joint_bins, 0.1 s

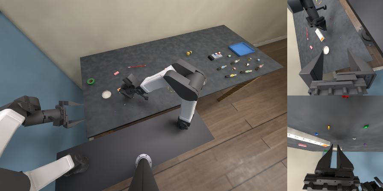R joints 37 17 127 -7 80 -13, 385 -25 41, 43 55 -72, -80 59 -2, 13. L joints -15 -11 126 64 46 47, 281 213 196, 20 -66 -72, -82 28 -49, 75. Camera 15 -22 688, 45 -16 -88, -34 -94 0

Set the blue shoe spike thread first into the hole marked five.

114 133 118 140 105 102 46 128 128 128 128 128 128 255
